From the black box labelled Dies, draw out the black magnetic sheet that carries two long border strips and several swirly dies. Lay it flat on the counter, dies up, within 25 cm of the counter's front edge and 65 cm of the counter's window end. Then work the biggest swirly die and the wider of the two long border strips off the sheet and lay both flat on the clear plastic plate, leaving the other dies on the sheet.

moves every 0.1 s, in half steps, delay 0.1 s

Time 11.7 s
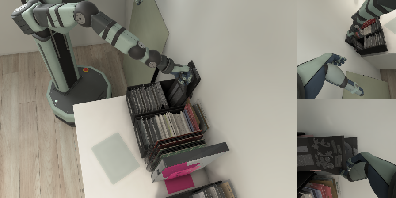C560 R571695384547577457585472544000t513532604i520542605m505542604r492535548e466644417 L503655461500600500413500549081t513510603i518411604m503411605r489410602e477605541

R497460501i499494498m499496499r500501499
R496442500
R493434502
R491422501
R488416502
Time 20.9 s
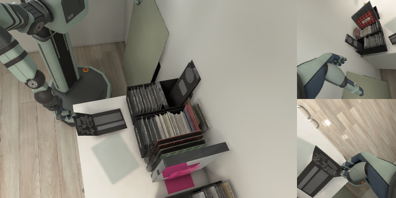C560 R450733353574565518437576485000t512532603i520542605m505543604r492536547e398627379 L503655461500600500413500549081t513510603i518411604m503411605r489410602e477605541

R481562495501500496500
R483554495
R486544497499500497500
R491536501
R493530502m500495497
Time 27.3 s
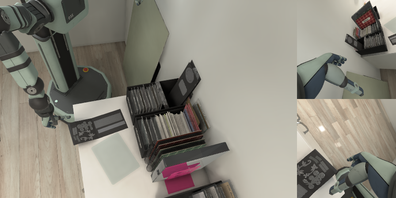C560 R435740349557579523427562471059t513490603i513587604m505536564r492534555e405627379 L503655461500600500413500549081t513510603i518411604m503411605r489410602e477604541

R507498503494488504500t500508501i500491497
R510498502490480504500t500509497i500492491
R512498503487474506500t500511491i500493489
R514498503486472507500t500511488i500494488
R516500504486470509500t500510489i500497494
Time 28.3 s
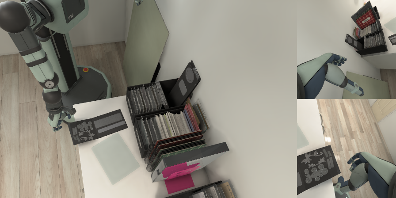C560 R441740349536590525442543431029t513511591i513568591m505537562r492534555e420625384 L503655461500600500413500549081t513510603i518411604m503411605r489410602e477604541

R516500504484470507500t500500499m500500501
R516500504484468507500r500500501
R516500504486468507500
R516500504486470509500
R516500504484470509500
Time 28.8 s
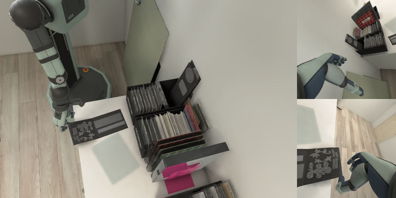C560 R446741349520596521465527410027t513512590i513566591m505537563r492534555e431625389 L503655461500600500413500549081t513510603i518411604m503411605r489410602e477604541

R515500506484468507500
R513498505486468507500
R514500503486470509500
R516500504484470509500
R516500504484470507500
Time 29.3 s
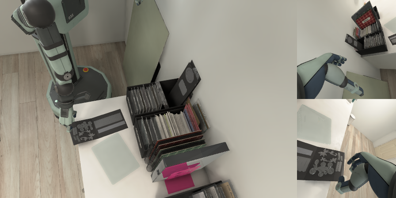C560 R450741350509599512488513402027t513512590i513566591m505537563r492534555e436626392 L503655461500600500413500549081t513510603i518411604m503411605r489410602e477604541

R515502506486470507500
R517506507489468506500
R519512505491466505500
R521520506495466502500
R523526507496468500500
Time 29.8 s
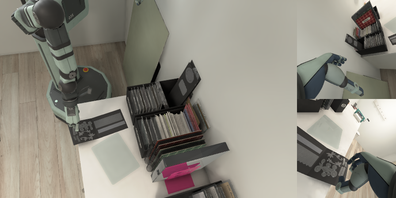C560 R454743350500600501518501402027t513512590i513566591m505537563r492534555e442629394 L503655461500600500413500549081t513510603i518411604m503411605r489410602e477604541

R521526506498472499500
R517522505501476498500
R509510504501486498500
R501502503
hold
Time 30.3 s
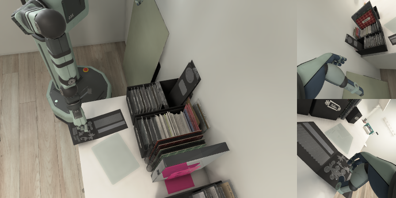C560 R459749351500600500541500409027t513512590i513566591m505537563r492534555e442634390 L503655461500600500413500549081t513510603i518411604m503411605r489410602e477604541

hold
R496512505
R493526506
R493532508
R493530506502502501500
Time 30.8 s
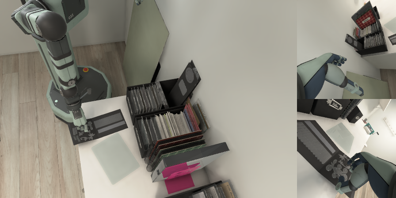C560 R459752352500600500541500409027t513512590i513566591m505537563r492534555e443636389 L503655461500600500413500549081t513510603i518411604m503411605r489410602e477604541

R494526504
R495522502500500500500
R497520503
R497518501
R497510501
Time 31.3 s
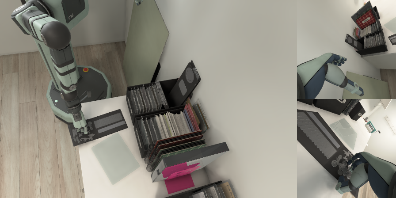C560 R458760353500600501540501409027t513512590i513566591m505537563r492534555e446644386 L503655461500600500413500549081t513510603i518411604m503411605r489410602e477604541

hold
Ri500501501
hold
hold
R495502513
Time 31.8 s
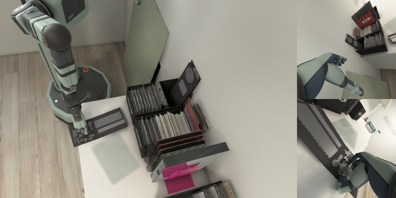C560 R458760352500600500540500408027t513512590i513566591m505537563r492534555e446644385 L503655461500600500413500549081t513510603i518411604m503411605r489410602e477604541

R490504524i499502501
R489504532i499501501
R489504534i500499502
R488504536t500503500i500496501m500500499
R486504535t501508499i501491499m500500497r500500498
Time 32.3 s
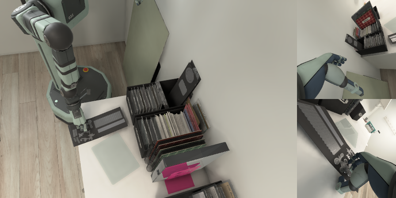C560 R456760358500600500540500408028t513512590i513570591m505537563r492534555e448644387 L503655461500600500413500549081t513510603i518411604m503411605r489410602e477604541

R486504535t501513497i502485496
R486504535t500497500i500499500m500500501r500500501
R489502534i499505502
R489500532i498510503
R489502534i499507503
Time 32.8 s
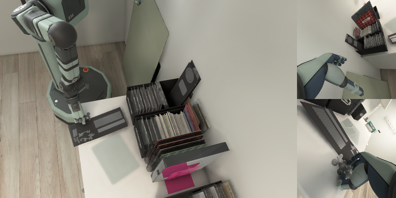C560 R454761366500600500540500409021t513516590i514563590m505537562r492534555e450644390 L503655461500600500413500549081t513510603i518411604m503411605r489410602e477604541

R489504534499500502500
R489504532
R489506528500500500500i500499501
R491506518i500497500
R494506510i500495500
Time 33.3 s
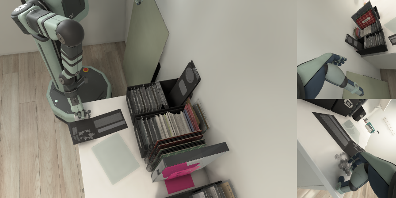C560 R451761373501600499540499409030t513512590i512572592m505537563r492534556e455647394 L503655461500600500413500549081t513510603i518411604m503411605r489410602e477604541

Ri501494500
Rt500501500i500496500r500500499
Rt500508499i501491499m500500498r500500498
Rt501514497i502486496m500500497r500500497
Rt501515497i502485496
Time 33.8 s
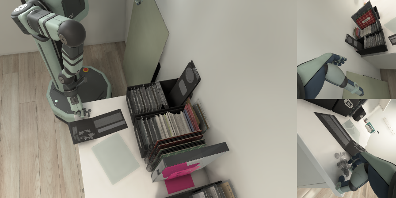C560 R451761374501600499540499409026t513514590i513567591m505537562r492534555e456647395 L503655461500600500413500549081t513510603i518411604m503411605r489410602e477604541

Rt501509498i501491498m500500497r500500498
Rt499489502i498509503m500500502r500500502
Ri498513504
Rt499484503i498514504
Rt500489501i499510502
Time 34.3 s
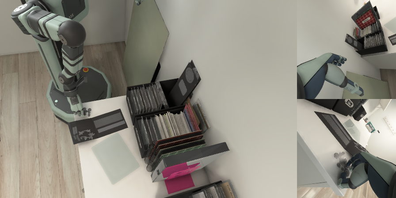C560 R451761374500600499540499409018t513518589i514561590m505537561r492534554e456647395 L503655461500600500413500549081t513510603i518411604m503411605r489410602e477604541

Rt500492501i499508502m500500501
R499504502502502501500
R501506503500514500500t501498500i500500501
R505506504498524499500t501508499i501491499m500500498r500500499
R507506505498530499500t503518496i503482495m500500497r500500497
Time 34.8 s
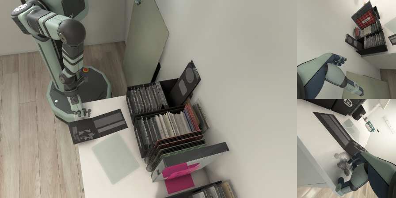C560 R451761374500600499537499407031t511509591i513570591m505537562r492534555e457647396 L503655461500600500413500549081t513510603i518411604m503411605r489410602e477604541

R509506504498530499500t504526493i504475490
R508504501497530501500t503518495i503485494m500500497
R506500500497526501500t500487503i498513505m500500502r500500503
R504498501498514499500m500500502r500500503
R501498503498504499500t499478504m500500502
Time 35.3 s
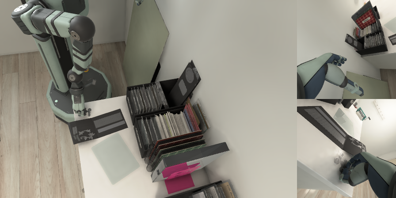C560 R453762375500600498511498401000t515530586i516549586m505537559r492534553e463649404 L504655461500600500413500549081t513510603i518411604m503411605r489410602e477604541

Rt498485501i498509502m500500502
R497506501t499489500i499506501
Rt500498500i500499500m500500501
Rt501502500i501495500
Ri501495500
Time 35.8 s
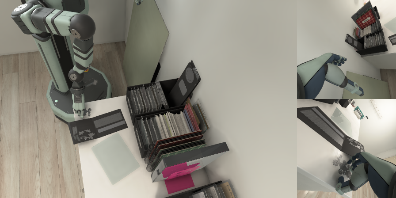C560 R454761374500600497509497400028t513511591i513567592m505537562r492534555e463648405 L503655461500600500413500549081t513510603i518411604m503411605r489410602e477604541

Rt501504500i501495500
Rt500504500i500495500
Ri500495500
Rt500503500i500495500
Rt500499501i500496501
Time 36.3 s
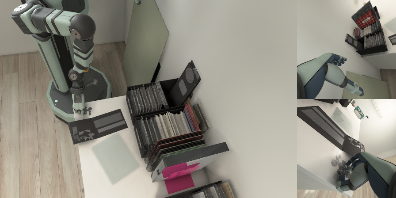C560 R454761375500600497509497400020t513515590i514559591m505537562r492534555e463649405 L503655461500600500413500549081t513510603i518411604m503411605r489410602e477604541

Rt500498501i500496501
Ri500496501
Ri500495500
hold
Ri500495500
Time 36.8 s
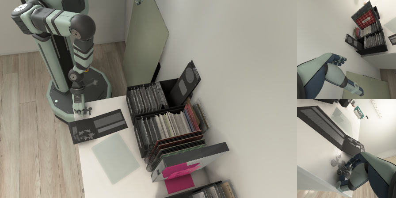C560 R454761375500600497509497400017t513515590i515552591m505537562r492534555e463649405 L503655461500600500413500549081t513510603i518411604m503411605r489410602e477604541

Ri500496501
Ri500496501
Ri500496501
Ri500496501
Ri500498500
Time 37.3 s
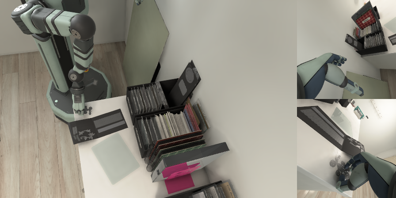C560 R454761374500600497509497400014t513515590i515547592m505537562r492534555e463649405 L503655461500600500413500549081t513510603i518411604m503411605r489410602e477604541

Rt500502500i500499499
Rt501505499i501497498m500500497r500500497
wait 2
Rt500502499m500500497r500500498
hold
Rm500500497r500500498
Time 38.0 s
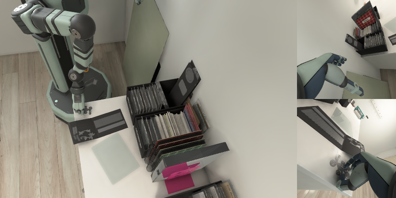C560 R454761375500600497509497400014t513517590i516548592m505537558r492534552e463649405 L503655461500600500413500549081t513510603i518411604m503411605r489410602e477604541

hold
Rm500500497r500500498
hold
hold
Rm500501499r500501499
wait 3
R500500500
R500492500
R498486499
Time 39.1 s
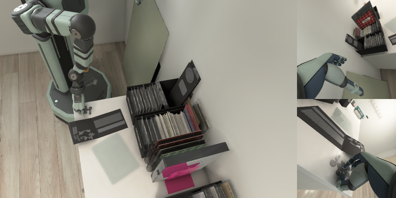C560 R454761375500600497509497400014t513517590i516548592m505538554r492535549e463648405 L503655461500600500413500549081t513510603i518411604m503411605r489410602e477605541

R497480501r500501499
R497478503
R497480503
R500486500
hold
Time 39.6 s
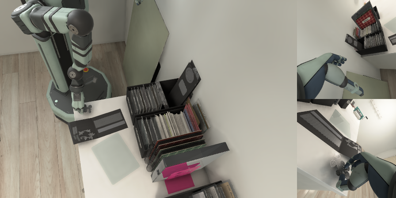C560 R454756375500600497509497400014t513517590i516548592m505538554r492536548e461643406 L503655461500600500413500549081t513510603i518411604m503411605r489410602e477604541

hold
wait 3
R497500501
hold
hold
hold
